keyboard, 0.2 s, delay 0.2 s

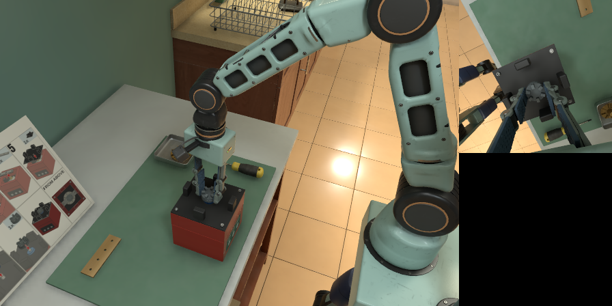R -17 677 617, 0 100 0, -87 0 49, 36. Base. Camera 855, 3 67 74, 100 -5 0

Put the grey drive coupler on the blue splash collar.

> q25 z13
